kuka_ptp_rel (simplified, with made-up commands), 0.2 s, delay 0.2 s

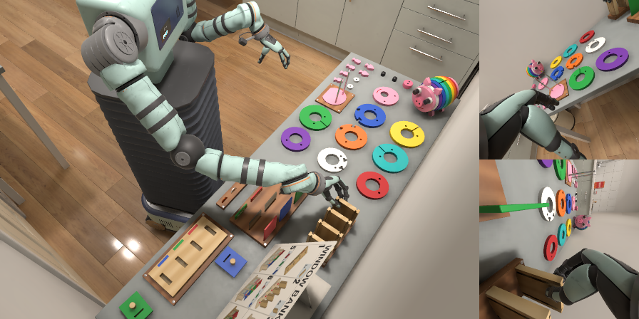R joints 37 23 -11 55 65 -43 -77, 657 -269 96, 63 -27 -73, 40 92 0, 10, tips 13 26 105, 18 48 106, 3 48 106. L joints -8 6 -8 135 33 -106 41, 342 216 139, 0 0 -100, -100 0 0, 81, tips 13 10 103, 18 -89 104, 3 -90 105. Torso joints 341. Base. Camera 535 -814 1023, -18 54 -82, 96 28 -3

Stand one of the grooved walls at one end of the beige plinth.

R: PTP_REL {A1 -0.09, A2 0.39, A3 0.02, A4 1.38, A5 -0.50, A6 -1.04, A7 1.66}
R: GRIP(0.0)
R: SET_thumb({thumb_x 0.0, thumb_y 2.6, thumb_z -0.5})
R: SET_index({index_x 0.0, index_y -1.8, index_z -0.1})
R: SET_middle({middle_x 0.0, middle_y -0.9, middle_z -0.4})
